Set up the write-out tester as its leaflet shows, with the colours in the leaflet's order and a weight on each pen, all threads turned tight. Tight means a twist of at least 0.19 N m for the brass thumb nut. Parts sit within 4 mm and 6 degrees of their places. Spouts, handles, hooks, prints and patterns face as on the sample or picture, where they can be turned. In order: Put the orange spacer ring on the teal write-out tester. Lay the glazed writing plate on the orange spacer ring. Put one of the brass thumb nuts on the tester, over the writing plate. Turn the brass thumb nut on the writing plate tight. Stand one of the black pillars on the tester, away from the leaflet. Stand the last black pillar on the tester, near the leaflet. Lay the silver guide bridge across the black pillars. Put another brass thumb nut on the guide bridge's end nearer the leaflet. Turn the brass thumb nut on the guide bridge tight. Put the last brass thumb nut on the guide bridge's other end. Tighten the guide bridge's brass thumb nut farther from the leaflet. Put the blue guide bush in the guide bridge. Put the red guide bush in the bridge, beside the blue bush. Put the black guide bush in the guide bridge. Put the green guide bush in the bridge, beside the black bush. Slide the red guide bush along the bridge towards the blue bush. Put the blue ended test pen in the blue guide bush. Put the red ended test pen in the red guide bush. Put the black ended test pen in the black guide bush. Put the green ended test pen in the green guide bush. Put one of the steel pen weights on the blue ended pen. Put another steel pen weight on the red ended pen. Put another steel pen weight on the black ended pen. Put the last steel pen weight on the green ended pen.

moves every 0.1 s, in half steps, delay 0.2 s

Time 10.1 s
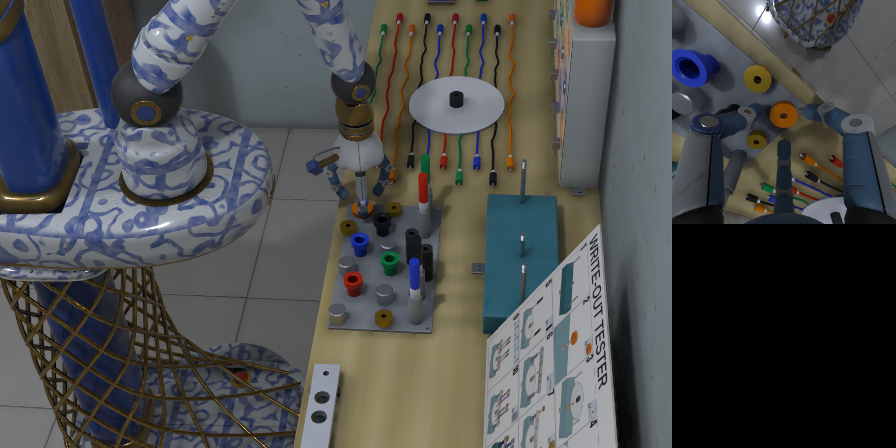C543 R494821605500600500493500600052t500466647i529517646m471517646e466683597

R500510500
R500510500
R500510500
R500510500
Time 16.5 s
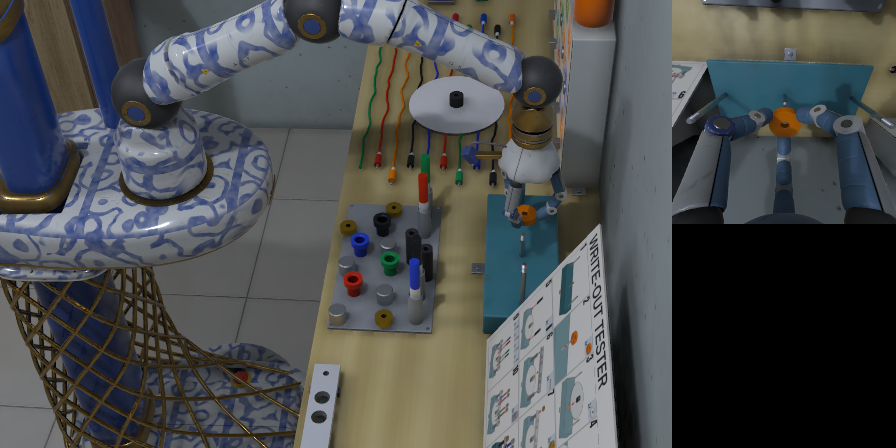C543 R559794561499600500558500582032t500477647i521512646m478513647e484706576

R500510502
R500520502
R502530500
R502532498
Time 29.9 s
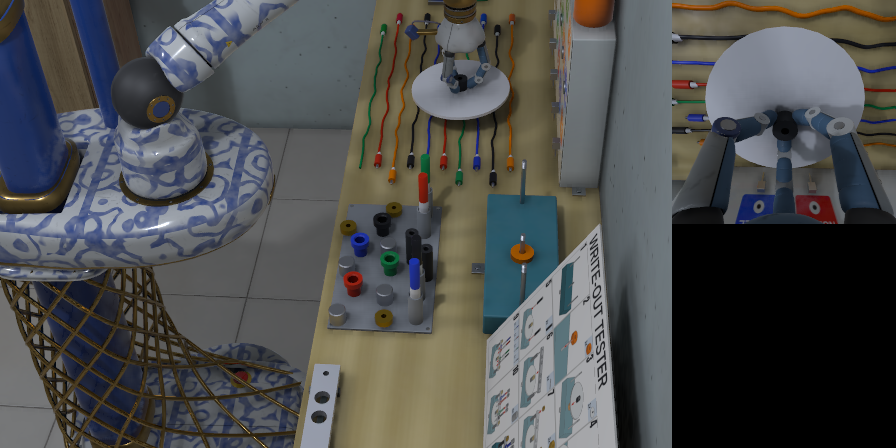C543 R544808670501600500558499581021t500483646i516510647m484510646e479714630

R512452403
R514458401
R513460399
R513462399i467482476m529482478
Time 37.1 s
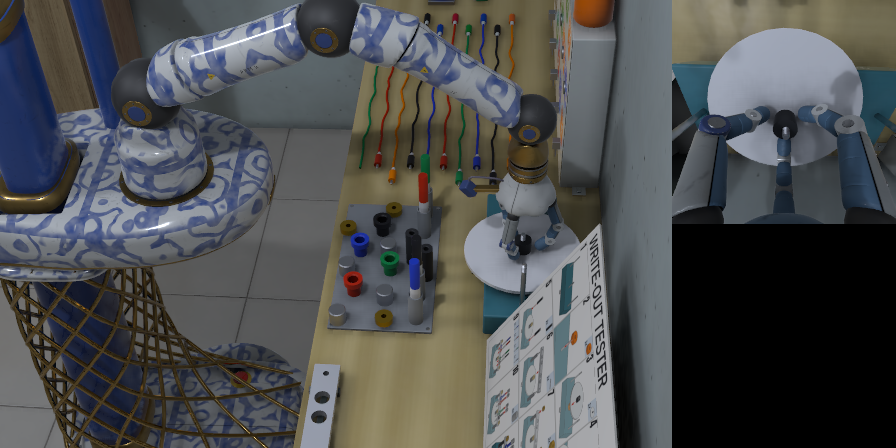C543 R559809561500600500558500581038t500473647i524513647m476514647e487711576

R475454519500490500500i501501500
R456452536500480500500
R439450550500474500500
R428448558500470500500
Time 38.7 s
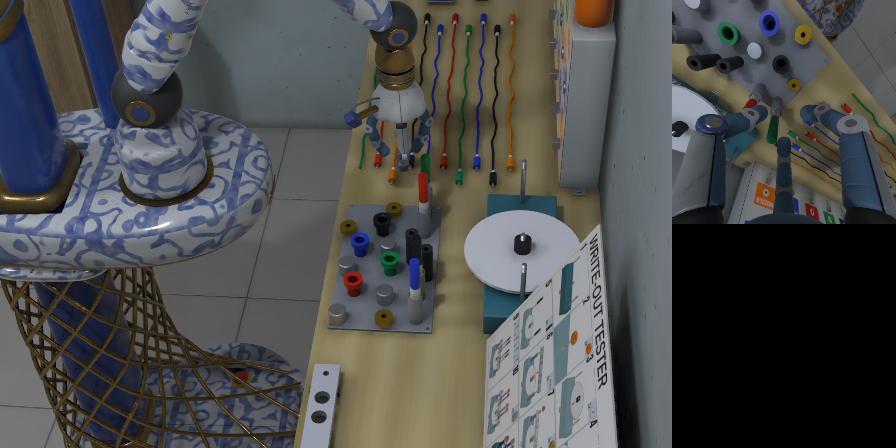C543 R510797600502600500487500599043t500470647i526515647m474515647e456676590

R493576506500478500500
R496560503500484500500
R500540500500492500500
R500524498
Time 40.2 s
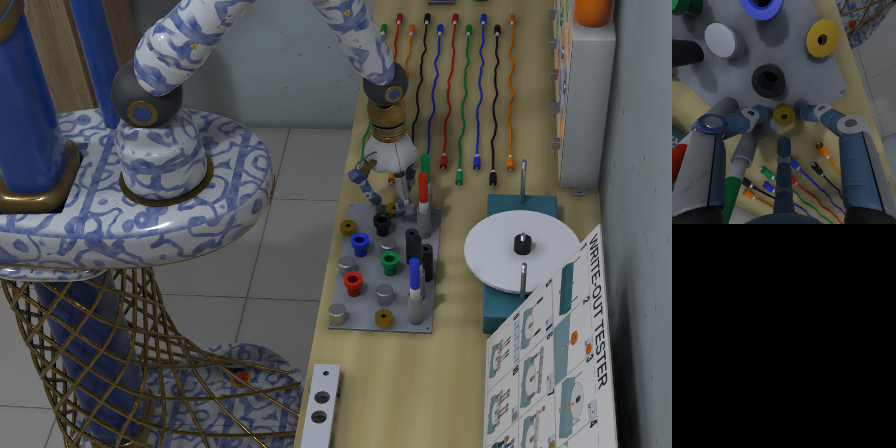C543 R508820602502600500468501595043t500470647i526515647m474515647e470686591

R500510498
R500510500
R500508500
R500508500
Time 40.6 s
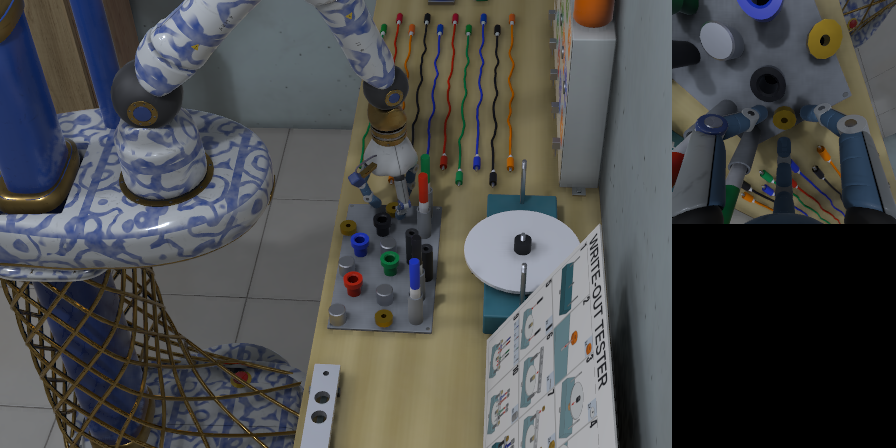C543 R508823602502600500468501595043t500470647i526515647m474515647e472688591

R500510500
R500510500
R500508500
R500506500
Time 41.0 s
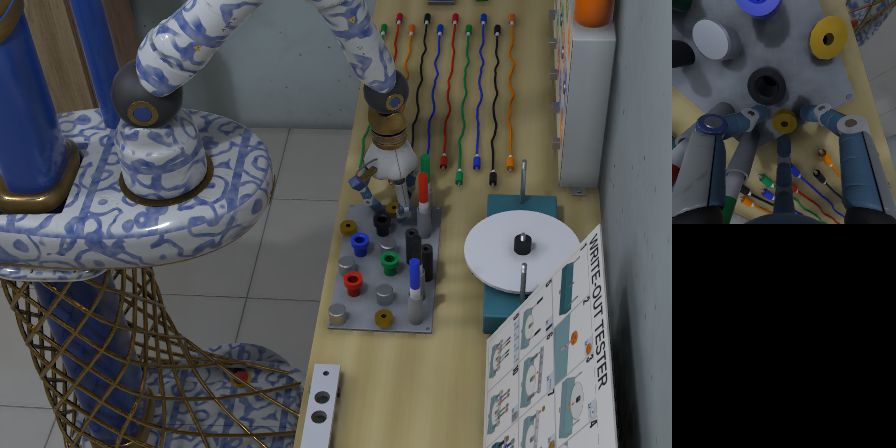C543 R508825602502600500468501595043t500470647i526515647m474515647e473689592

hold
hold
Rt500503500i497498500m503498500
Rt500505500i495497500m505497500
Rt500505500
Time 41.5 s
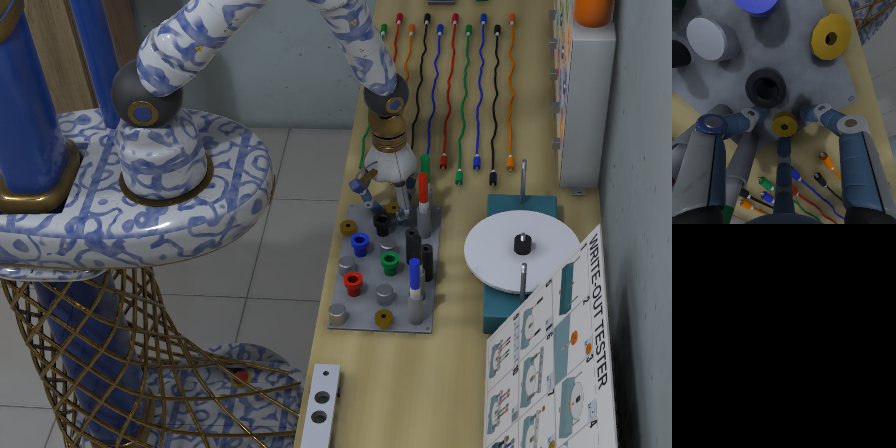C543 R508825602502600500468501595042t500471647i525515647m475515647e474690592

Rt500505500i495497500m505497500
Rt500505500i495497500m505497500
Rt500505500i495497500m505497500
Rt500505500i495497500m505497500
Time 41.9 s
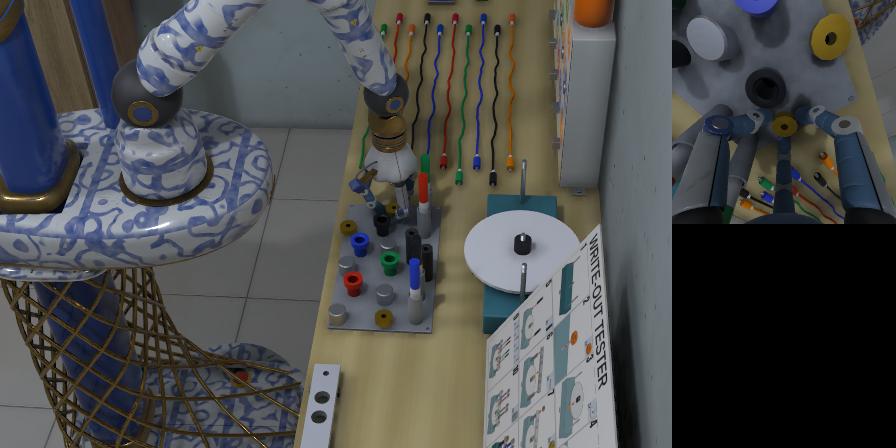C543 R508825602502600500468501595029t500478647i519511647m481511647e474690592

Rt500503498i495497497m505497497
Rt500509496i487493493m512493493
Rt500514493i481489489m519489489
Rt500515493i481490489m519489489
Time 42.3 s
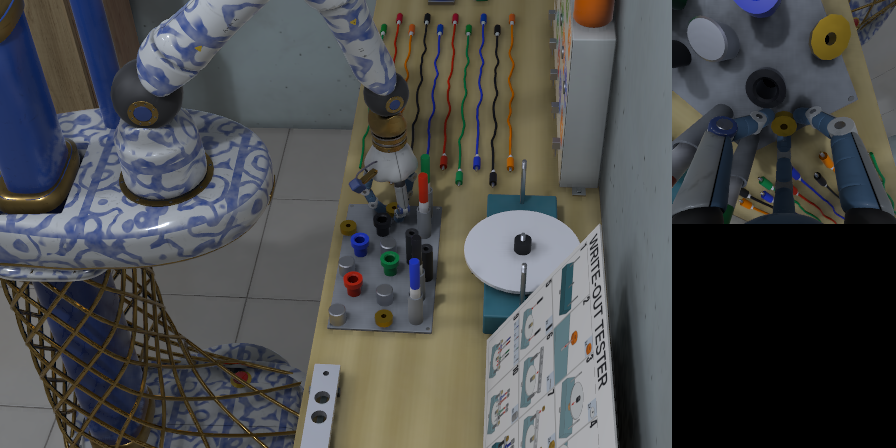C543 R508825602502600500468501595025t500479646i518510647m482510647e474690592

hold
hold
hold
Rm518489490
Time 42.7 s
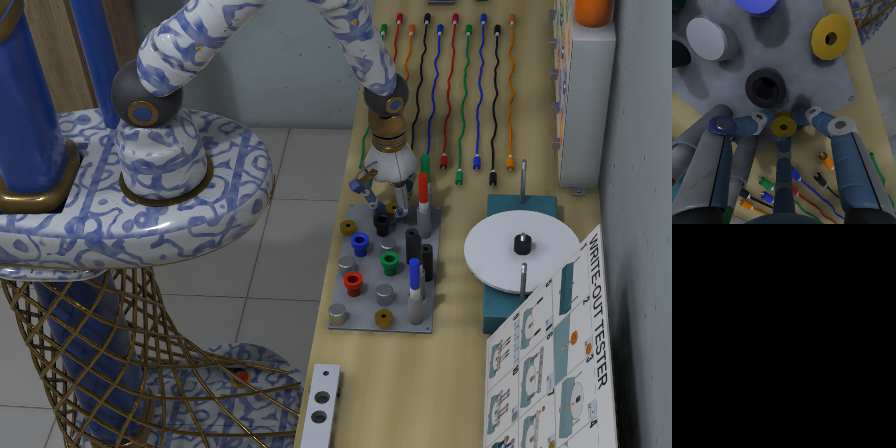C543 R508825602502600500468501595024t500480646i517509646m483510646e474690592

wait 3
R500484500500498500500
R500466500e478476501
R502438498500498500500
R504414497500496500500
R511396492500496500500
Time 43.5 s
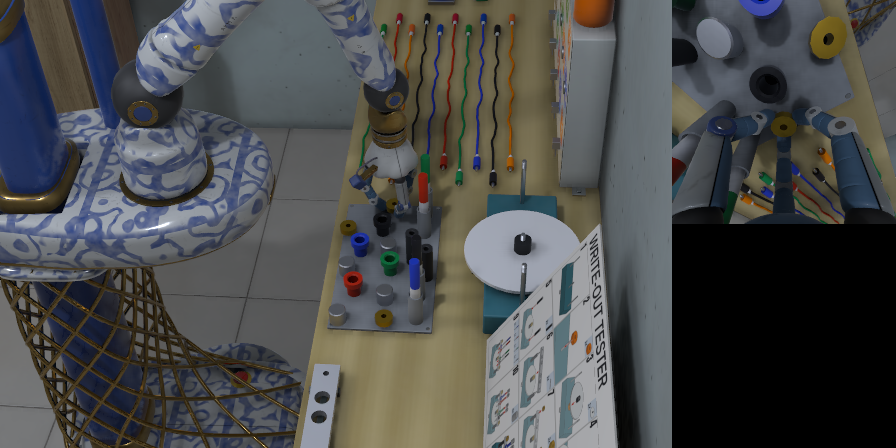C543 R508820602502600500467501594024t500480646i517509646m483510646e469685591

R518392486500496500500
R528394478500496502500
R539400469500494502500
R554416458500494500500
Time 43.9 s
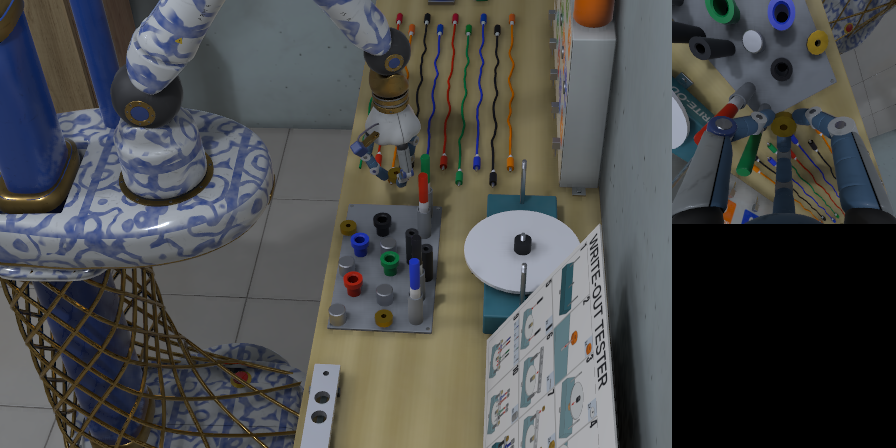C543 R511799599503600500464501593024t500480646i517509646m483510646e455675587

R570436446500496500500
R583464436500496500500
R586488431500496500500
R588510430500494500500
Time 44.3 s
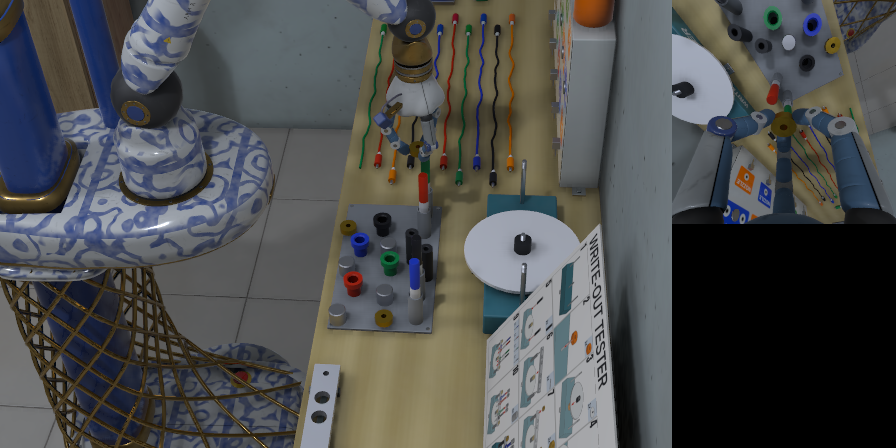C543 R523782590502600500461501592024t500480646i517509646m483510646e456676583

R588522430
R586532431500496498500
R582536434500496498500
R575544439500496498500
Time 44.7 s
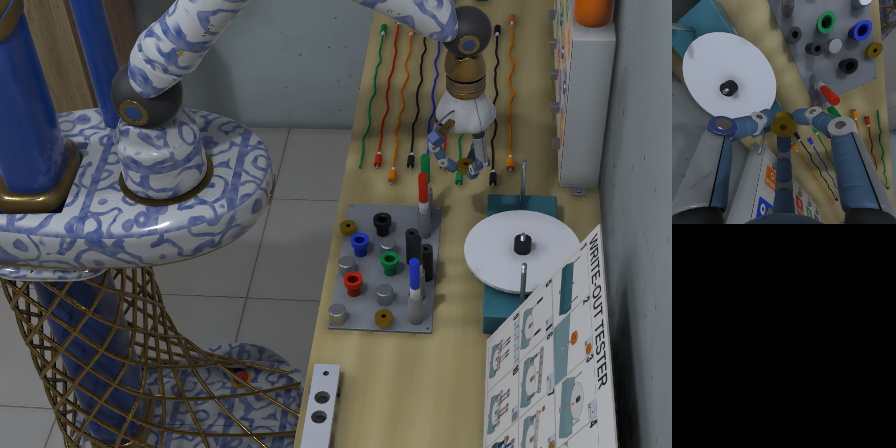C543 R542784575501600500457500591024t500480646i517509646m483510646e470688575

R567550447500496498500
R546554464
R526552480497498496500
R511538492
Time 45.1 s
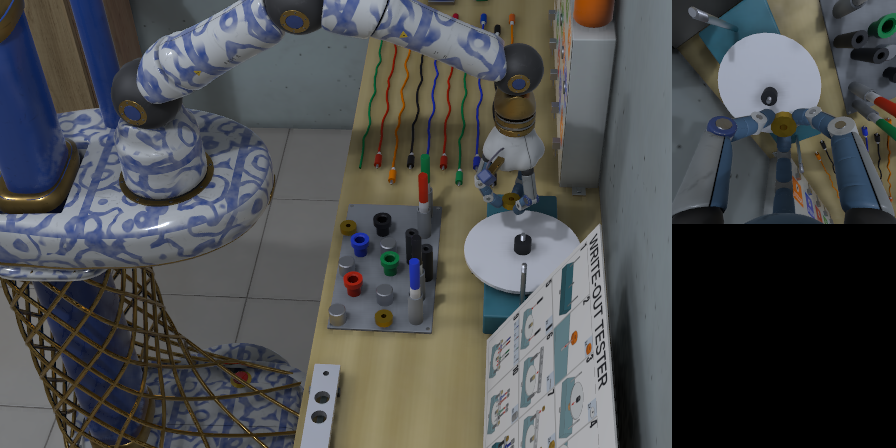C543 R557794563501600501455500589024t500480646i517509646m483510646e482704569

R504524497500498498500
R500514500
hold
R500502502
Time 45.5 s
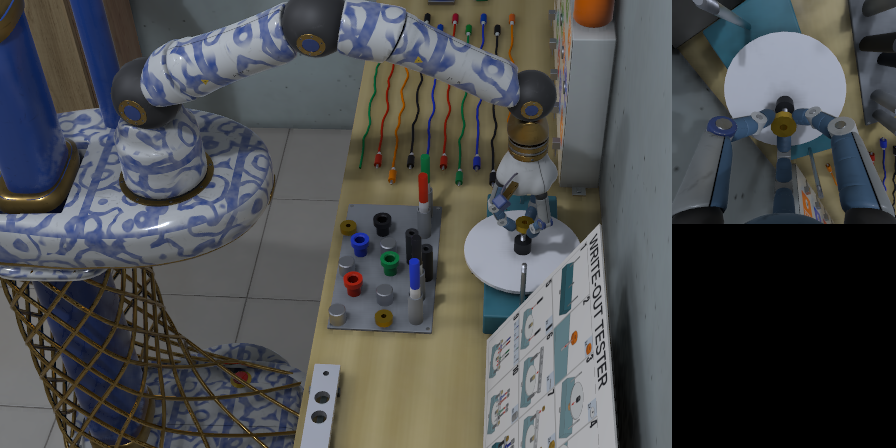C543 R559801561502600500453501588024t500480646i517509646m483510646e484708569

hold
hold
hold
R498498500
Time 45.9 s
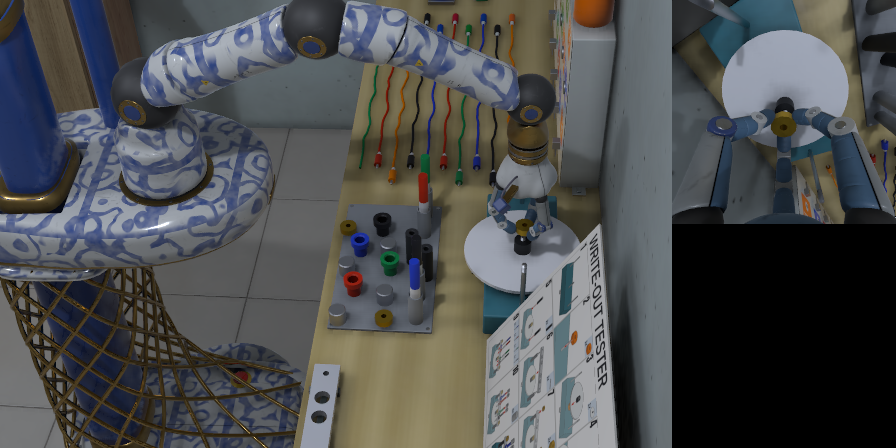C543 R560802561502600500453501588024t500480646i517509646m483510646e484708569

Ri481491490m517488490
R498500498
R498506498
R498510500
R500510500
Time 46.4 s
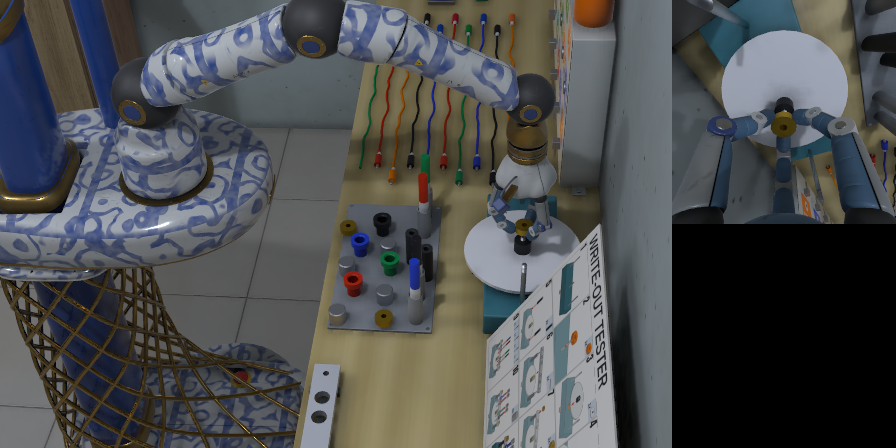C543 R559802561502600500453501588024t500480646i517510646m483509646e484708569

R500510500
R500510500
R500510500
hold
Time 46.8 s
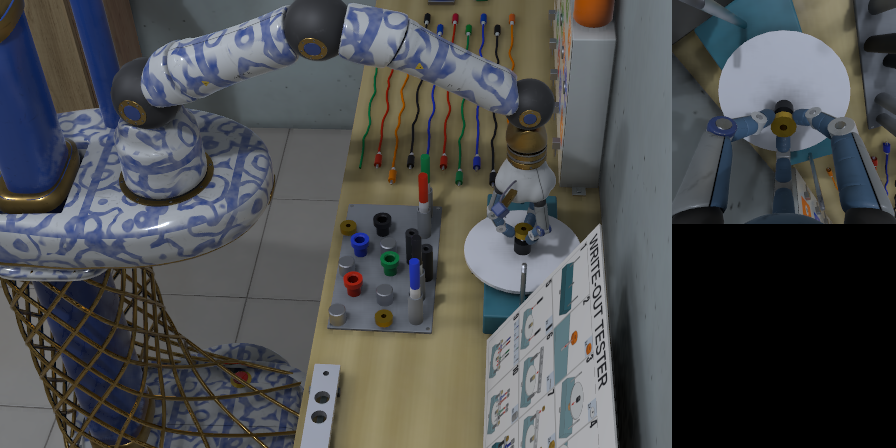C543 R559804561502600500453501588024t500480646i517510646m483509646e484709568

hold
R500500500i483490490m518490490
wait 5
R500500498500506500500t500513494i484491492m517491491
R500500498500518502500t500512494i485491492m516491491
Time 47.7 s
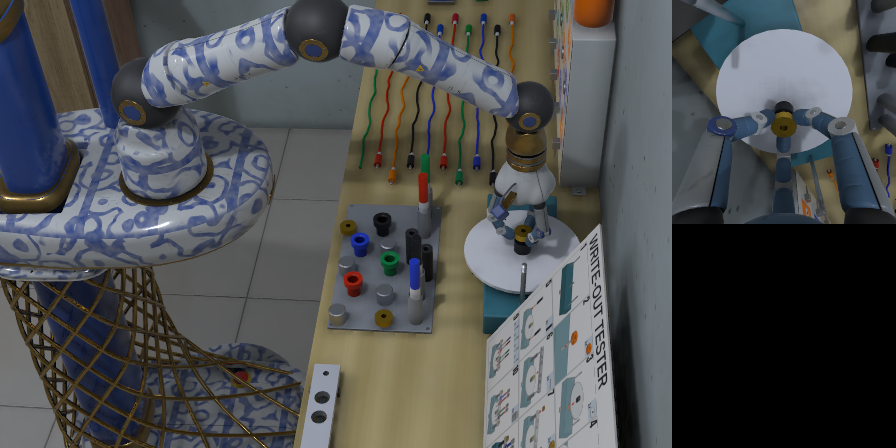C543 R559805561502600500453501588024t500480646i517510646m483509646e484709568

R500500500501544504500i486492493m515491492
R500502500500578502500t500511495
R500502500500600500500m513491493
R500500498500608500500t500510496i486493493
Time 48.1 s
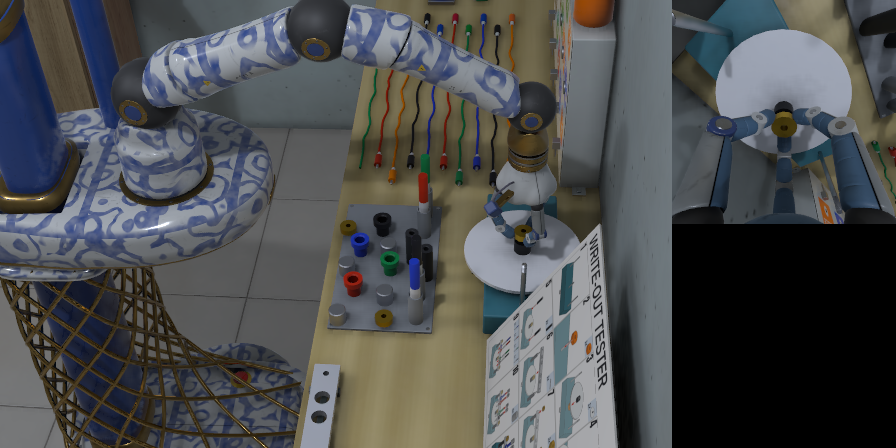C543 R559805561501600500485500599024t500480646i518510646m483510646e485709571

R500500498500610502500
R500500500500610502500
R500500500500610500500
R500500500500610500500
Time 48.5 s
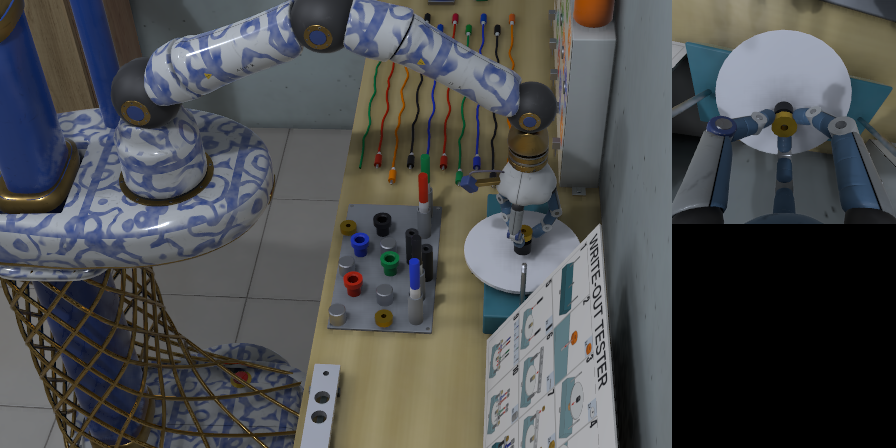C543 R559805561501600500561499579024t500480646i518510646m483511646e486709575

R500500498500610500500
R500500498500610500500
R500500500500610500500i485494494m511491494
R500500500500608500500
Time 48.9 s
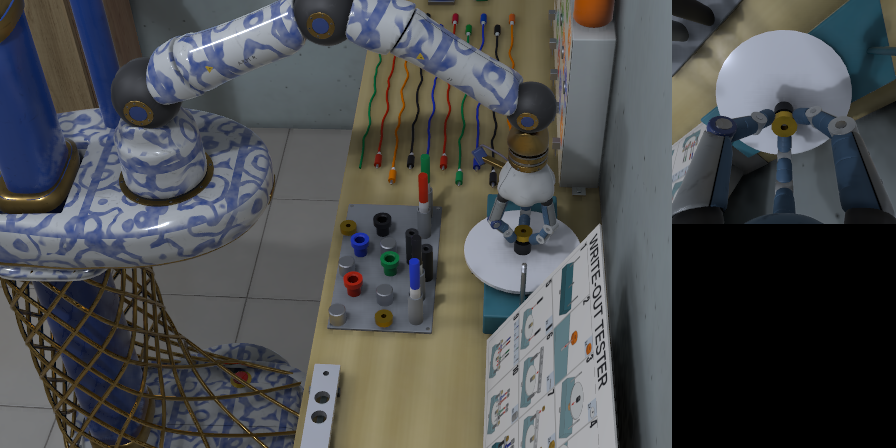C543 R559805561501600500599499510024t500480646i518509646m484510646e487709580

R500500498500608500500
R500500498500610500500
R500500500500610500500
R500500498500610500500
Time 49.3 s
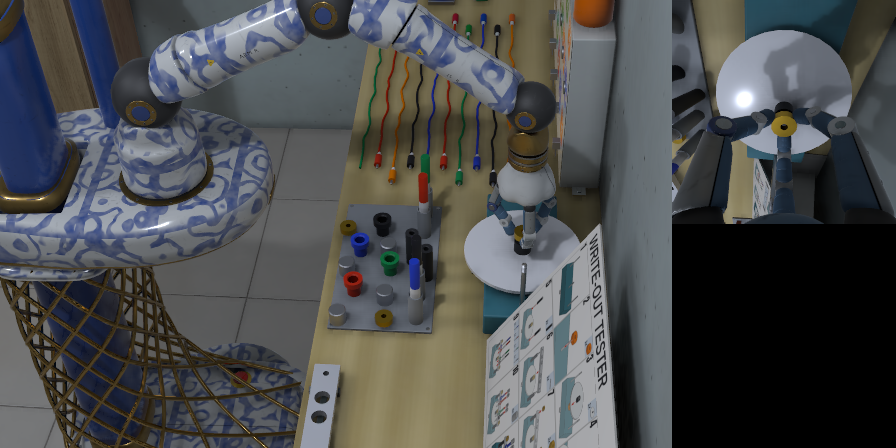C543 R559805561501600500576499435024t500480646i518510647m483510646e488710585

R500500498500610500500
R500500498500610500500e506512527
R500500498500610500500
R500500500500610500500
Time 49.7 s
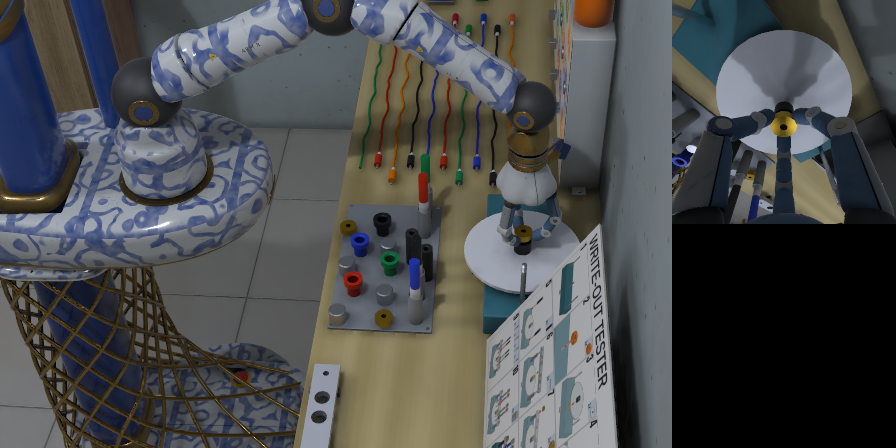C543 R559805561501600500505500400024t500479646i518509647m483510646e489712590

R500500500500610500500
R500500498500610500500
R500500498500584500500t500505498i493497497m506496497
Rt500499500i501500500m501500500
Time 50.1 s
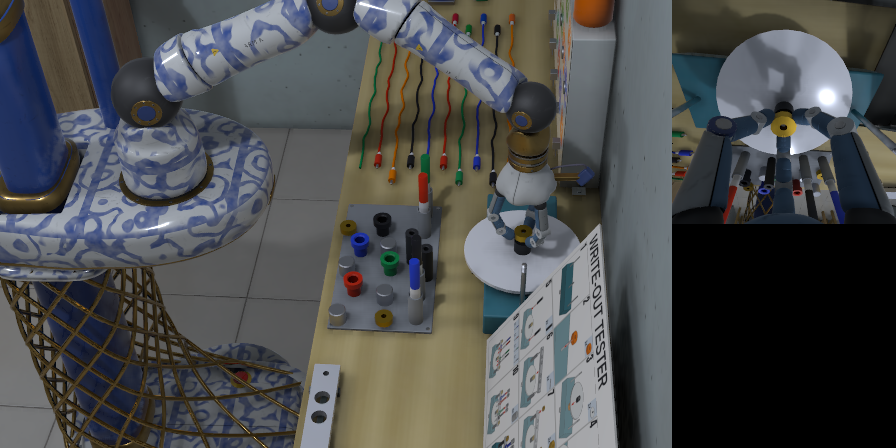C543 R559805561501600500431501428024t500480646i517510647m482509646e490715595

Rm500501500
R500500500498496500500t500499500i502501500m499501500
Rt500499500i502501500m499501500
Rt500498500i502502500m498501500
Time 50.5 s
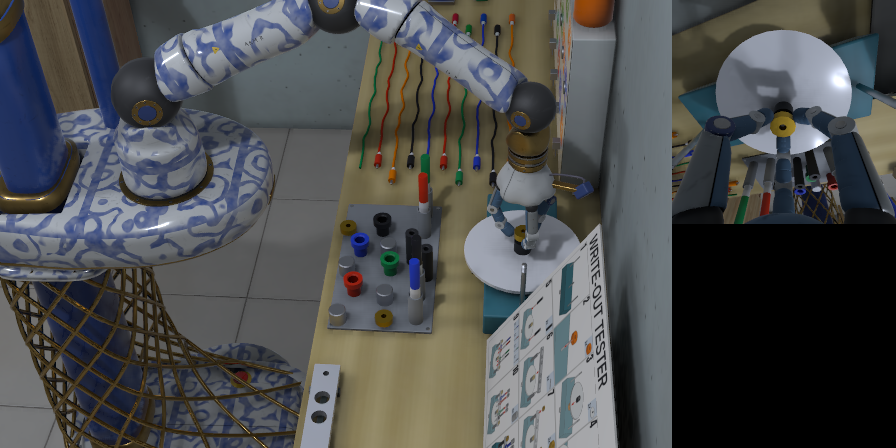C543 R559805561501600500420501440028t500477647i519510647m481510647e491715595

Rt500496500i503502500m497502500
Rt500498500
Ri503502500
R500498500500474500500
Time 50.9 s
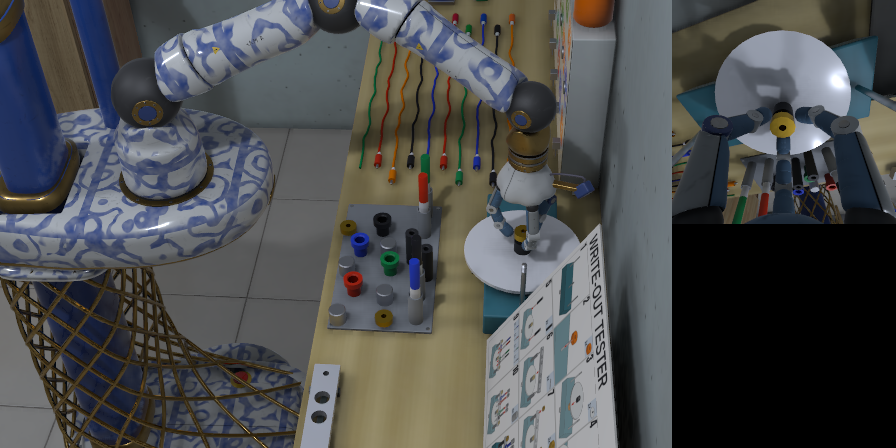C543 R559805561501600500421500439034t500474647i521512647m478512647e491715596

R500498500500430500500t500499500i501501500m500501500
R500498500500398500500
R500498500500388500500
R500500500500388500500
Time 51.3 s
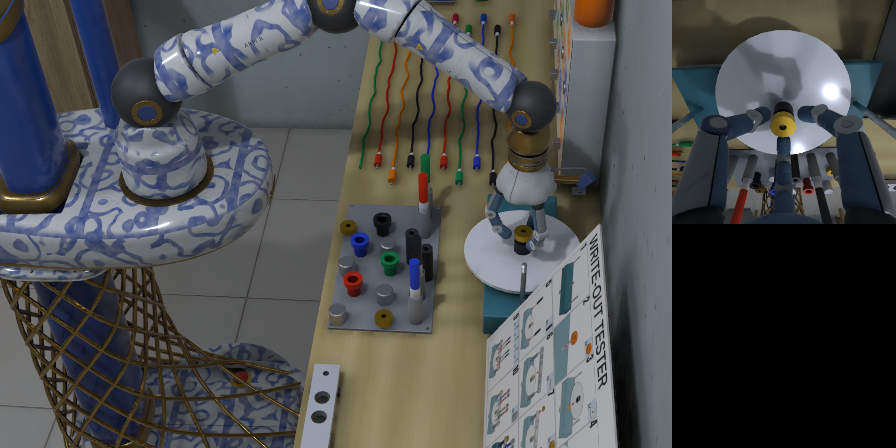C543 R559805561501600500454500411037t500474647i523513647m477513647e490714593

R500500500500388500500
R500498500500388500500e497492484
R500498498500388502500
R500500500500388502500
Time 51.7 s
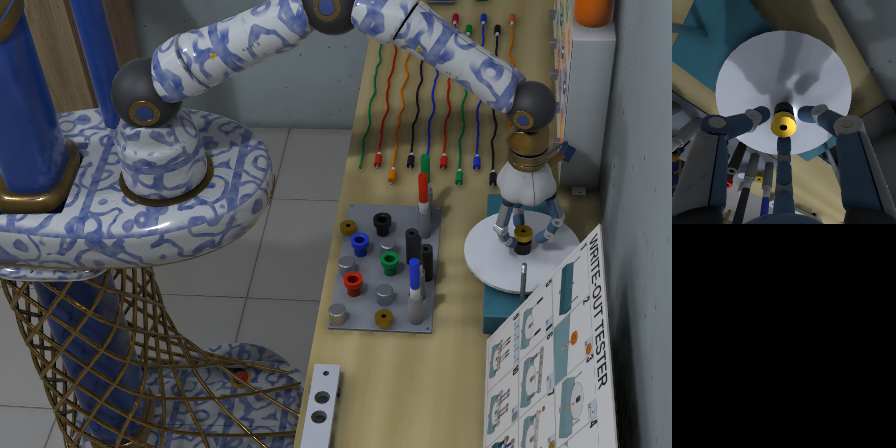C543 R559805561501600500535499406037t500473647i523513647m478513647e489711589

R500500500500388500500
R498500500500388500500
R500500500500388500500
R500500500500388500500
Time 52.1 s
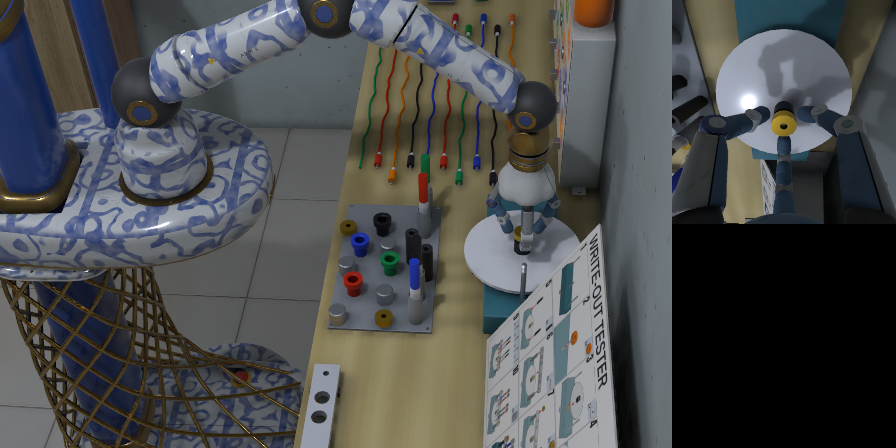C543 R559805561501600500593499463037t500473647i523513647m478513647e488710584

R500500500500386500500
R498500500500386500500
R500500500500388500500
R500498500500388500500
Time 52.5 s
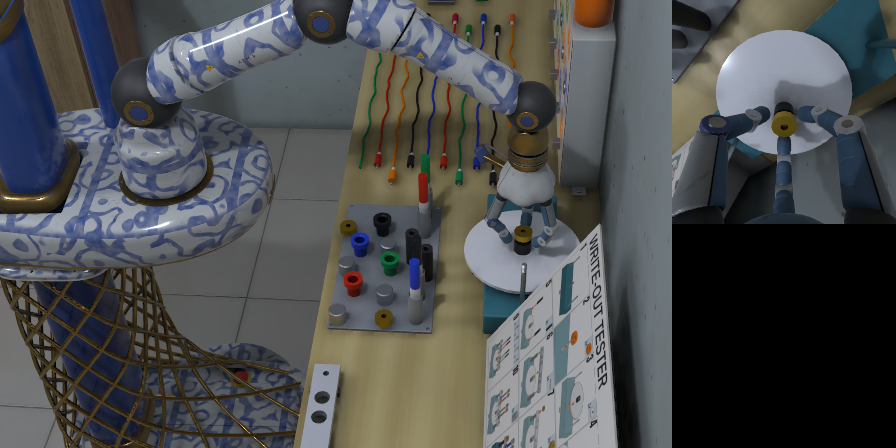C543 R559805561501600500590499544037t500473647i523513647m478513647e487709578

R500498500500388500500
R500500500500388500500
R500500500500388500500
R500500500500388500500
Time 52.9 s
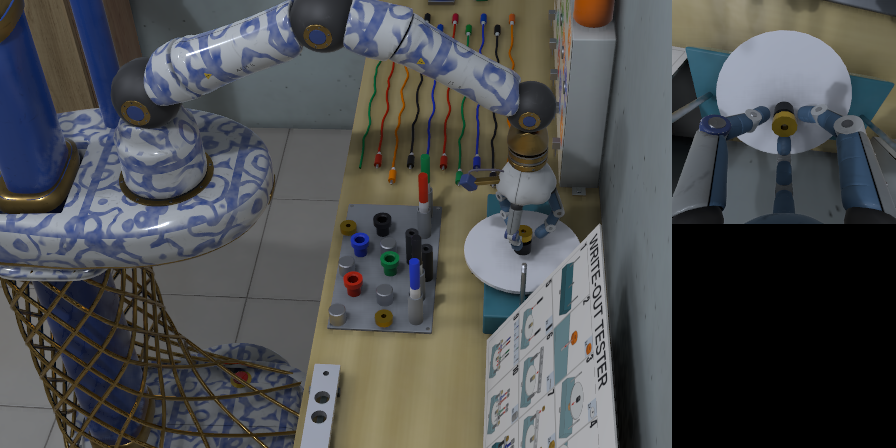C543 R559805561501600500528500596037t500473647i523513647m478513647e486709573

R500500500500388500500
R500500500500414500500t500505500i495497500m505497500
R498500500500458500500
Rt500505500i495497500m505497500
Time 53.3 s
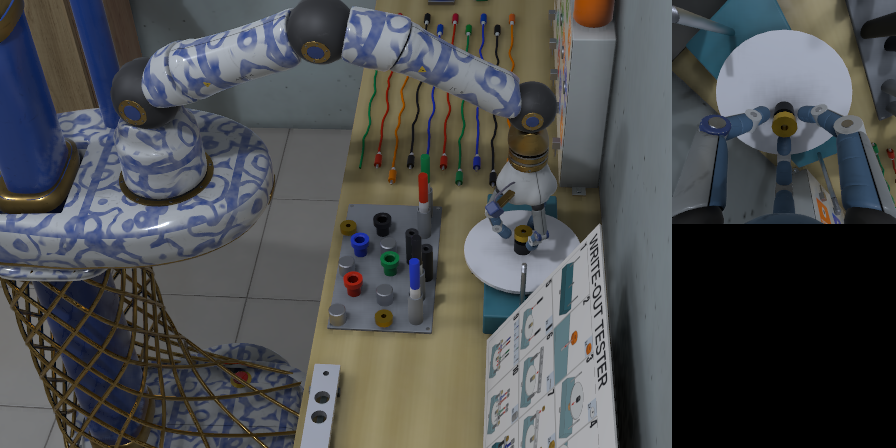C543 R559805561501600500454500589035t500474647i522513647m478513647e485710568

R500500500500502500500t500505500i495497500m505497500
Rt500505500i495497500m501500500
R500500500t500502499i496498498m505497498
Rt500506497i491495495m510494495
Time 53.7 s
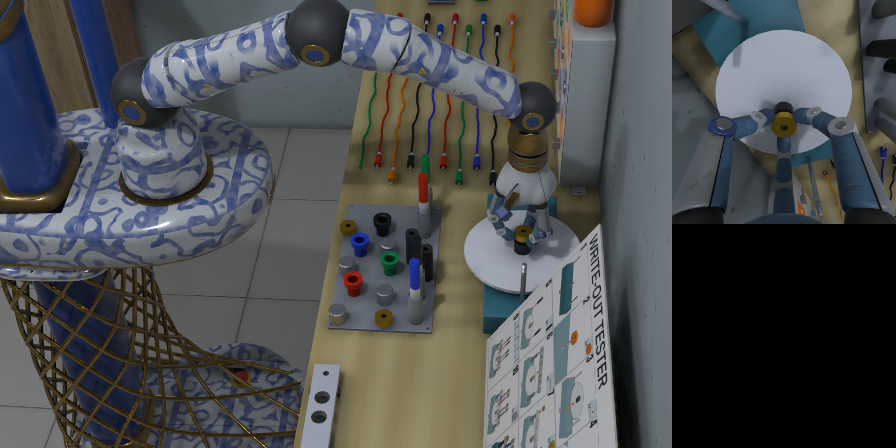C543 R559805561501600500450500587026t500480647i518510648m482511648e485710568

Rt500509495i487493492m514491492
Rt500507497i490494495m511493495
R500500500500526500500m511494495
R500498500500570500500e505494523
R500498500500602500500i490495495
